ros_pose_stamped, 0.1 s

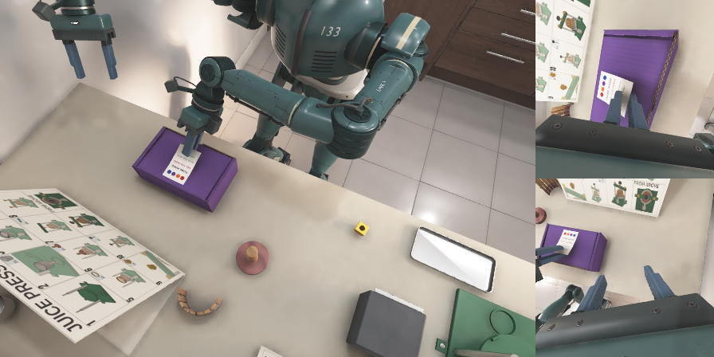R 490 -342 1066, 42 28 -86, 53 -85 -2, 66. L 487 -95 953, 57 -11 -81, -82 -11 -56, 12. Base. Camera 714 274 1604, -37 -23 -90, -56 83 2
right_pose: {position: {x: 0.4898, y: -0.3417, z: 1.0659}, orientation: {x: -0.928, y: -0.266, z: -0.250, w: 0.081}}
right_gripper: {position: 0.0657}
left_pose: {position: {x: 0.4871, y: -0.0954, z: 0.9528}, orientation: {x: -0.700, y: 0.645, z: -0.259, w: 0.164}}
left_gripper: {position: 0.0123}
base: {forward: 0.0000, left: 0.0000, turn_left: 0.000}

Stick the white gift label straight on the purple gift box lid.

right_pose: {position: {x: 0.4899, y: -0.3414, z: 1.0661}, orientation: {x: -0.928, y: -0.266, z: -0.250, w: 0.081}}
left_pose: {position: {x: 0.4841, y: -0.0960, z: 0.9510}, orientation: {x: -0.709, y: 0.649, z: -0.240, w: 0.140}}
base: {forward: 0.0000, left: 0.0001, turn_left: 0.000}
